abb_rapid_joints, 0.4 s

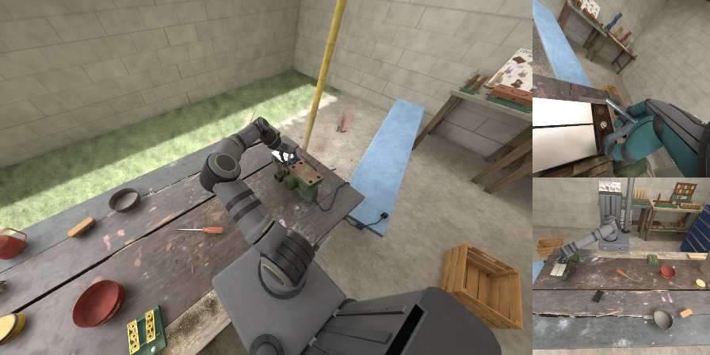R joints -13 67 -69 82 17 71 95, 384 -323 964, -9 -9 -99, -78 -61 13, 26, tips 13 20 105, 20 59 105, 6 59 105. Torso joints 593. Base. Head -38 52. Camera -1 112 1559, 49 -39 -78, -62 -78 0
MoveAbsJ [-12.5,67.1,-69.5,82.3,17.2,71.4,94.6], vmax, fine, tool0;
g_MoveTo 26.3;
Set_thumb [12.8,20.0,104.6];
Set_index [20.3,59.1,105.5];
Set_middle [5.6,58.7,105.4];
Set_torso [593.4];
Set_base [0.0,0.0,0.0];
Set_head [-38.3,51.5];

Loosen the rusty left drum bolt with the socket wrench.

MoveAbsJ [-12.0,60.5,-70.7,83.4,17.4,73.0,90.3], vmax, fine, tool0;
g_MoveTo 51.5;
Set_thumb [12.8,7.0,104.6];
Set_index [20.3,71.2,105.5];
Set_middle [5.6,71.0,105.4];
Set_head [-38.2,51.5];
